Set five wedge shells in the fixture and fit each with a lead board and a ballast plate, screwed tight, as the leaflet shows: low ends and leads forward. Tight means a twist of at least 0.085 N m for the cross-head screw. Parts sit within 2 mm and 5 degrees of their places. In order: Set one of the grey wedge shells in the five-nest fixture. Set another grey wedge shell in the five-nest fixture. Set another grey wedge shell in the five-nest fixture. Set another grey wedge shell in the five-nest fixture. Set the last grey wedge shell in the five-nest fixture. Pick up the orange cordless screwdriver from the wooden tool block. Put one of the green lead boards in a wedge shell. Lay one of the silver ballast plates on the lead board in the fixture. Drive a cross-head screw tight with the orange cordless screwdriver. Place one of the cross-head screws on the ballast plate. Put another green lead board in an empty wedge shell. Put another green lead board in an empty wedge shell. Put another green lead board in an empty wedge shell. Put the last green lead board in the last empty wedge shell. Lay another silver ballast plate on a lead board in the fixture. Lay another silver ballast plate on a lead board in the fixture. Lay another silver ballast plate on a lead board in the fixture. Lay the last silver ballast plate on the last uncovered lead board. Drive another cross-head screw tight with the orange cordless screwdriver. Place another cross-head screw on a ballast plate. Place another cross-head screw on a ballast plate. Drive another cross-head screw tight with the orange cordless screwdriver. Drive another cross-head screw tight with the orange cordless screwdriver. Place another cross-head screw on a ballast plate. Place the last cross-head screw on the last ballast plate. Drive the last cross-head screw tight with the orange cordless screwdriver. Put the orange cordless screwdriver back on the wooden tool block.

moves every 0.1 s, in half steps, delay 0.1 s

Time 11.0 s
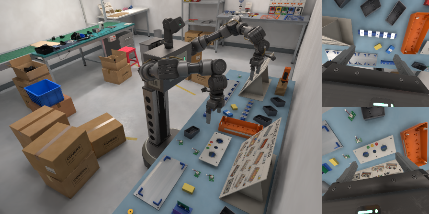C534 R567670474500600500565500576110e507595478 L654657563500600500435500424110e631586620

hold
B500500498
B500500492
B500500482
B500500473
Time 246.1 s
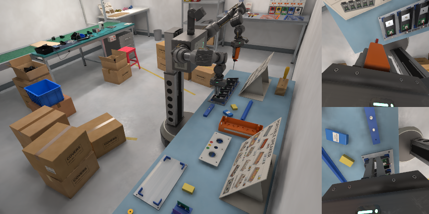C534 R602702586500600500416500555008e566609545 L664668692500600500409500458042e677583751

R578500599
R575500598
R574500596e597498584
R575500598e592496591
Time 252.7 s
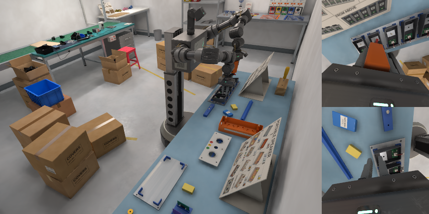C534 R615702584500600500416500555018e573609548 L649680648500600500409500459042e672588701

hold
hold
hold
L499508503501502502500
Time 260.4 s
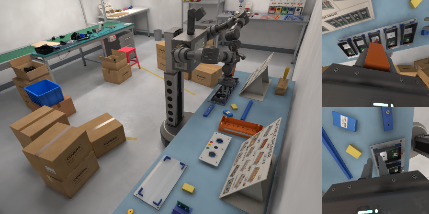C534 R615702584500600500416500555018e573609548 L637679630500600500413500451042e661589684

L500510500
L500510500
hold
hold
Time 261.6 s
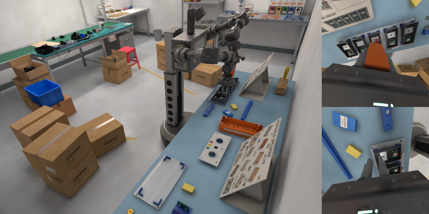C534 R615702584500600500416500555018e573609548 L637680630500600500412500452042e661590683

L500508500500502500500
hold
hold
L500508500
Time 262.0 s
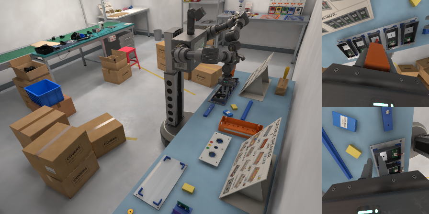C534 R615702584500600500416500555018e573609548 L637680630501600500412500453042e661590683

L500508500
hold
L500508500500502500500
hold
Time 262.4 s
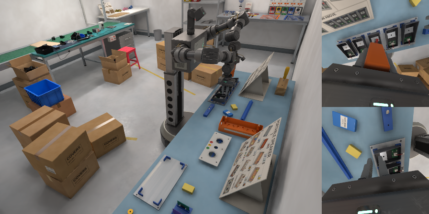C534 R615702584500600500416500555018e573609548 L637681630501600500412500453042e661590683

L501508502
hold
L501508502
L500508500
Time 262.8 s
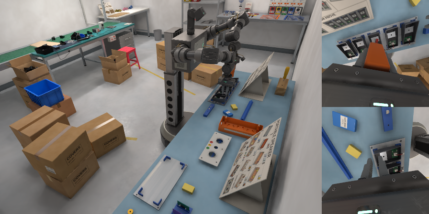C534 R615702584500600500416500555018e573609548 L637681630501600500411500454042e661590683

hold
L500508500
L500508500500502500500
hold
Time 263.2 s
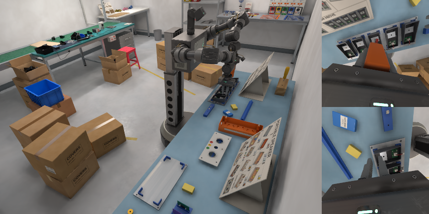C534 R615702584500600500416500555018e573609548 L637681630501600500411500454042e661590683

L503508501
hold
L502508499
L500508500500502500500
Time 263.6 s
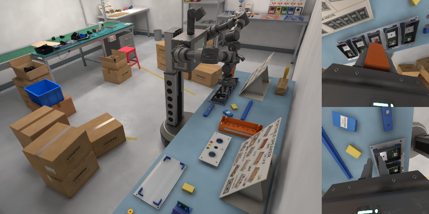C534 R615702584500600500416500555018e573609548 L637681630500600500411500454042e661591683

L500510500
hold
hold
hold
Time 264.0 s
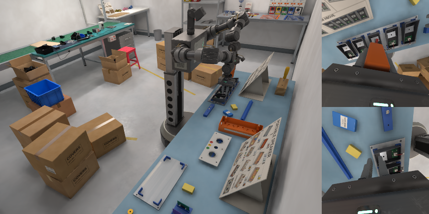C534 R615702584500600500416500555018e573609548 L637682630500600500411500455042e661591683

hold
hold
L500508500500502500500
hold
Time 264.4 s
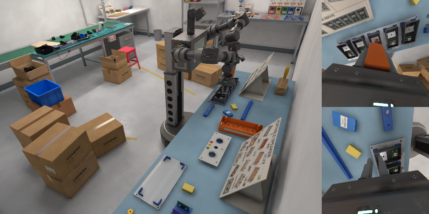C534 R615702584500600500416500555018e573609548 L637682630500600500411500455042e661591683

L501508502
hold
L501510502
hold
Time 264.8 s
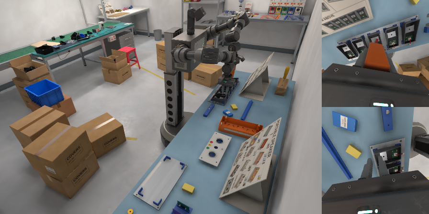C534 R615702584500600500416500555018e573609548 L637682630500600500410500456042e662591683

hold
L500508500500502500500
hold
hold
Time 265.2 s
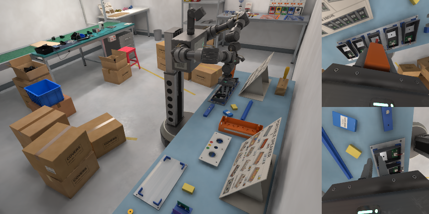C534 R615702584500600500416500555018e573609548 L637682630500600500410500456042e662591683

L502510499
L502510499500504500500
hold
L502498499500500500500
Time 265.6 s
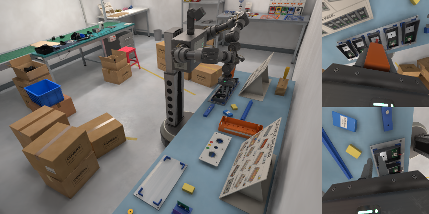C534 R615702585500600500416500555018e573609548 L637682630501600500411501455042e661591683

hold
hold
hold
hold
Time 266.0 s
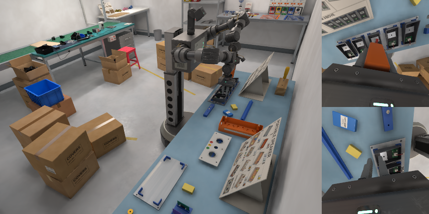C534 R615702584500600500416500555018e573609548 L637682629500600500411500454042e661591683

L500500500499494498500
L500500500499486498500
L500500500499482498500e514526496
L500498500500482500500e524544496
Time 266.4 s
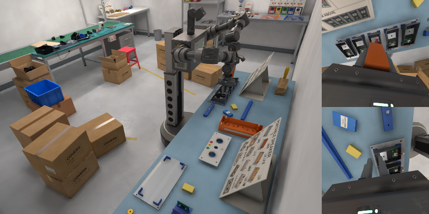C534 R615702584500600500416500555018e573609548 L637682629501600500414501449042e661591683

L502488499
L503474501498494501500
L501454502e488464514
L496440502e479444518
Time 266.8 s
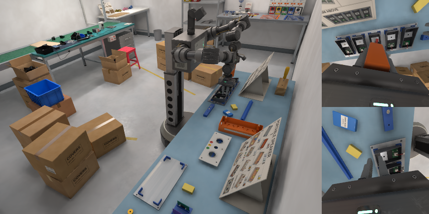C534 R615702584500600500416500555018e573609548 L637679629500600500418500443042e664596682

L496436502e470436517
L498444501e474448516
L500466500e485470511
hold
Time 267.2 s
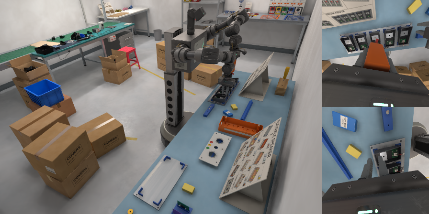C534 R615702584500600500416500555018e573609548 L637668630501600500418500443042e660586686

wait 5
L501498502
hold
hold
L499498503
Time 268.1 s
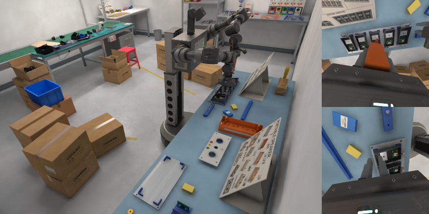C534 R615702584500600500416500555018e573609548 L637668629501600499418500443042e660584686

hold
hold
B504500503
B517500512
B532501523
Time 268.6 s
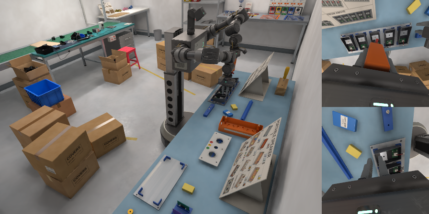C534 R615702584500600500416500554018e574609548 L637668630501600499418500443042e660584687

R510504498 B542501530
B541501529
L504500500 B530501521
R491494503 B513500508
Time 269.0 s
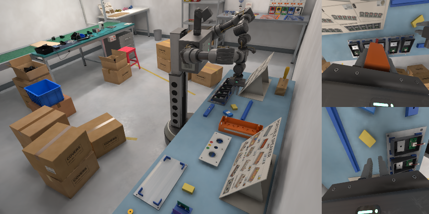C534 R637702582499600500412499548018e597609543 L656668629500600500422500437042e673584687

B502500491
B499500476
R484496503 L482492504 B499500461
L501498496 B499500448
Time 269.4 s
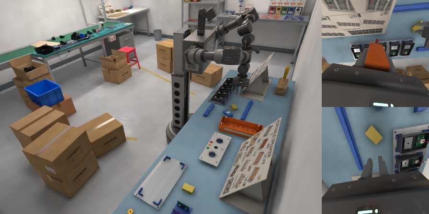C534 R638702580500600500413500549018e599608541 L657668627500600499422500438042e676584685

R510508492 B500500437
R506506493 L508504492 B501500431
B500500424
L489492504499502498500 B500500423
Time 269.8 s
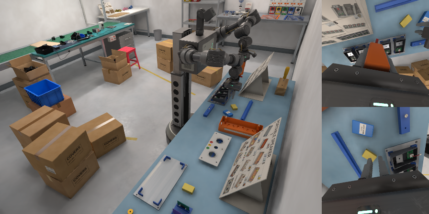C534 R620702568499600500423499563018e574609537 L647669611500600500412500452042e674585666

B499500424
B500500429
B500500439
B500500449
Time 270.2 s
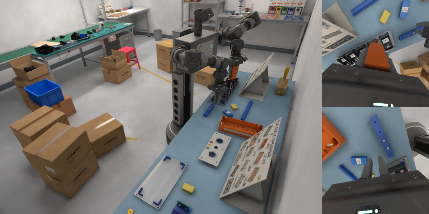C534 R593702560500600500438500578018e542609539 L628668596501600499404501472042e668584643

R500498503 B500500463
L500496506 B500500476
R503498503
R507500501 L506498502
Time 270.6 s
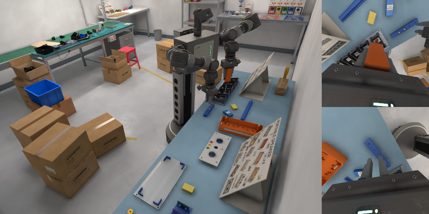C534 R578702558500600500447500585018e525609543 L617668590501600499401501484042e662584631

hold
L502498501
L497498500500498500500
hold
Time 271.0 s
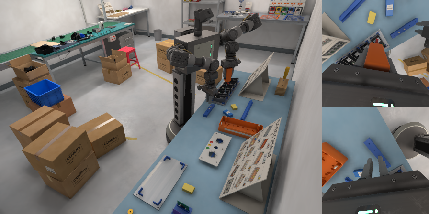C534 R579702558500600500447500585018e525609543 L618668590500600499401500484042e663584632

hold
hold
R511504515500500500506 L518498495
R520512526 L537498485
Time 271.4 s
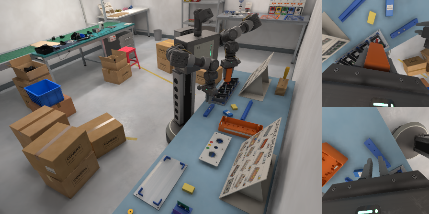C534 R579702558500600500447500585018e525609543 L618668590500600499401500483042e662584632

R523532531 L565498472
R521550524 L583498464
R512554516 L597498457
R505544507 L598498456
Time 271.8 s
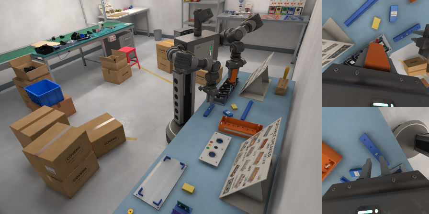C534 R583707563500600500447500585024e532613542 L628668585500600499401500483042e667585633

R499524501 L598496456e513502506
L597496457e506500502
L594494457
L588496461
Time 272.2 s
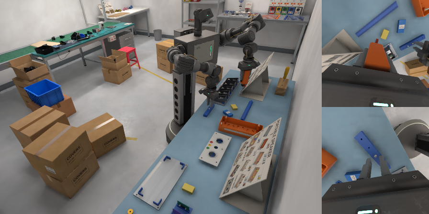C534 R583713564500600500447500585024e534617542 L647668576500600500401500483042e670587634

L570498469500500500500
L550498477
L523496489
L508496497
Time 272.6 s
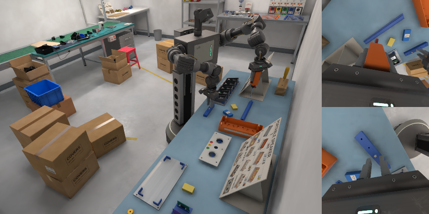C534 R583713564500600500447500585024e534617542 L661668570499600500401499483042e670589632

hold
hold
hold
R500516500
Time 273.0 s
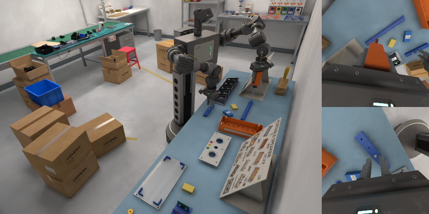C534 R583713564500600500447500585024e534617542 L662668570500600500401500483042e670589632

R499532499
R497536500
R499528501
R501518501
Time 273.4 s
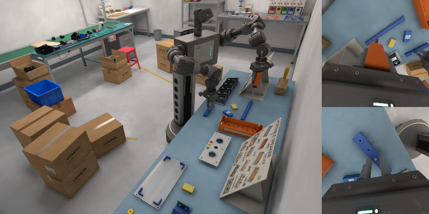C534 R583718563500600500448500585024e534621541 L662668569500600500401500483042e670589632

R501510501
hold
hold
R500500500499500499476
hold
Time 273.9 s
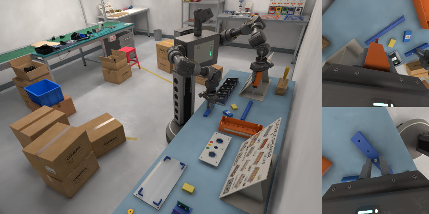C534 R583720563500600500447500585024e535623541 L662668570500600500401500483042e670589632

hold
hold
hold
hold
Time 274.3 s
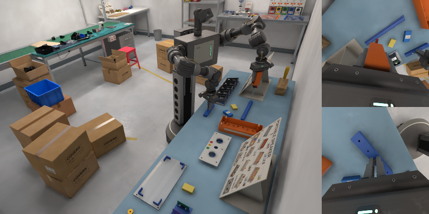C534 R583720563500600499447501585007e535623541 L662668570500600500401500483042e670589632

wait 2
R499482501e500480503
R499460501
R500432503
R505418507501500501500
R523424528
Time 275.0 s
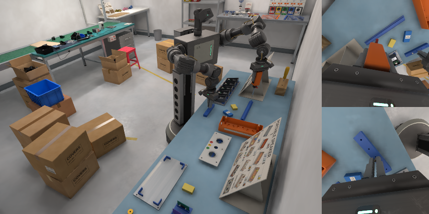C534 R583714563500600499447501585007e534617542 L662668569500600500401500483042e670589632

R546442554
R566470577e587468526
R575486587
R577498592
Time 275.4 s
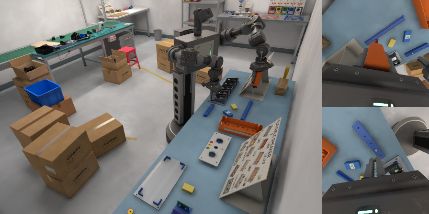C534 R591702572500600500448500585007e542608545 L662668569500600500401500483042e670589632

R575498590
R575500590501500499500
R575500590e601500555
R577500592e599496563
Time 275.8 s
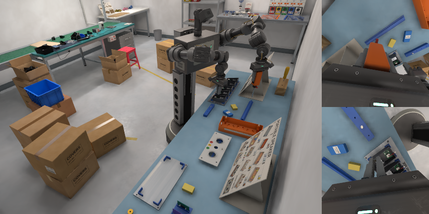C534 R605702589499600500448500585007e563608553 L662668570500600500401500483042e670589632

R576502589
R570514583
R557528569
R537540546
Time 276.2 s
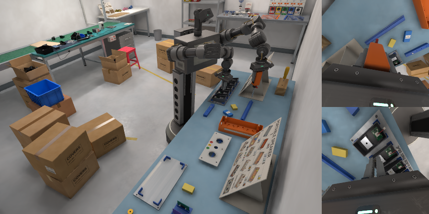C534 R620702606499600500448500585007e582608566 L662668570500600500401500483042e670589632

R517540520
R503528505
hold
hold
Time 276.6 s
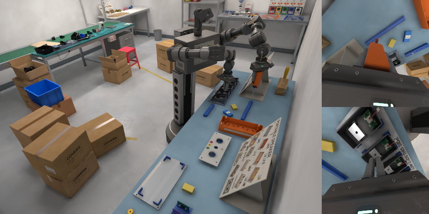C534 R625710612500600500448500585007e589615570 L662668570500600500401500483042e670589632

hold
hold
R500510500
R500522497
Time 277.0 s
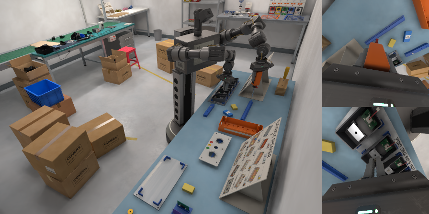C534 R625710612500600500448500585007e589615570 L662668570500600500401500483042e670589632

R501528499
R500524500
R499520501
R500516500
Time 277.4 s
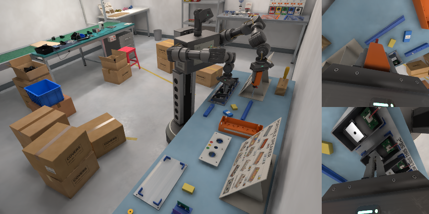C534 R625714612500600500448500585007e590618570 L662668569500600500401500483042e670589632

R500510500
hold
R500502500
hold
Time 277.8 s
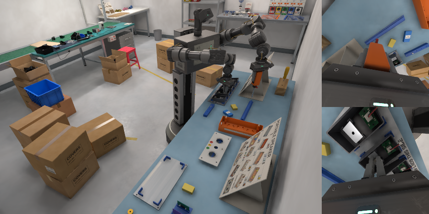C534 R625717612500600500448500585008e590620570 L662668570500600500401500483042e670589632

hold
hold
R500500500500500500514
R500500500500500500510
hold
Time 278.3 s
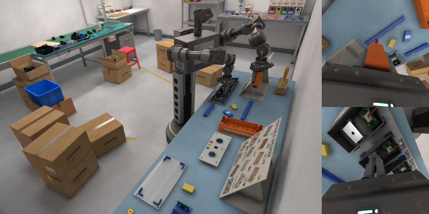C534 R625717612500600500448500585008e590620570 L662668570500600500401500483042e670589632

hold
R499488501
R499468501
R493442493500500500506
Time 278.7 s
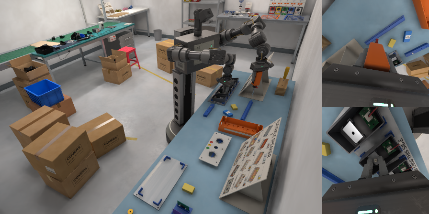C534 R625716612500600500448500585018e590620570 L662668570500600500401500483042e670589632

R482422481e467434486
R464428460
R442456436
R424484417
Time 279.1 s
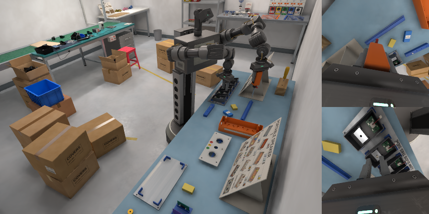C534 R622704608500600500447500585024e584610567 L662668570500600500401500483042e670589632

R419498410
R419500410e398496437
R418500412e395496444
R418500412e391496452
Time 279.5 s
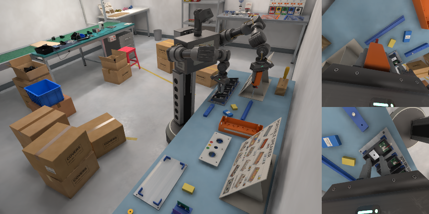C534 R607702592500600500447500585024e566608555 L662668569500600500401500483042e670589632

R419502413e388500457
R429514421
R442536438
R464554463
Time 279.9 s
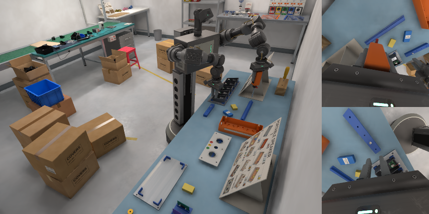C534 R592703575500600500448500585024e545608546 L662668570500600500401500483042e670589632

R483556483
R498540496
R500520500
hold
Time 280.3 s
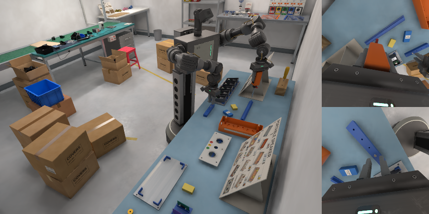C534 R587712570500600501447499585024e540616543 L662668569500600500401500483042e670589632

R499498501499500499500
hold
hold
hold
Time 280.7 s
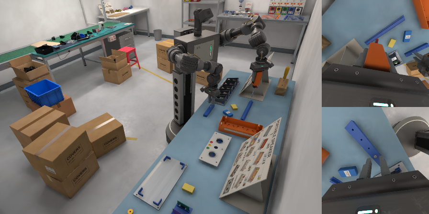C534 R587713570500600500447500585024e540617543 L662668570500600500401500483042e670589632

R500500500
R500500500
hold
R501500501
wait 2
R500500500
R500502500
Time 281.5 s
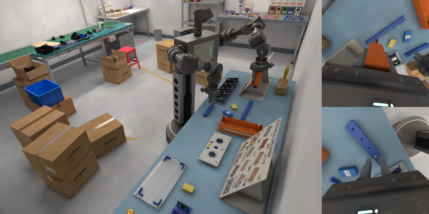C534 R588713570500600500447500585024e541617543 L662668570500600500401500483042e670589632

R499516499
R497530500
R499534501
R499526501
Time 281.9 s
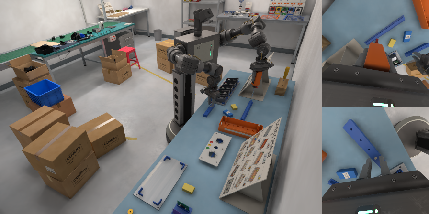C534 R587717570500600500447500585024e541619542 L662668570500600500401500483042e670589632

R500516500
R500510500
hold
hold
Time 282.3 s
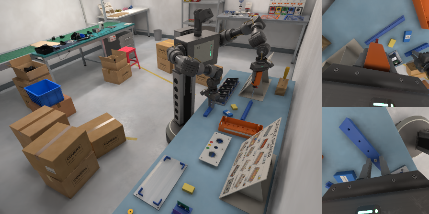C534 R587720570500600500447500585024e542623542 L662668570500600500401500483042e670589632

hold
R499498501500500500476
hold
hold
hold
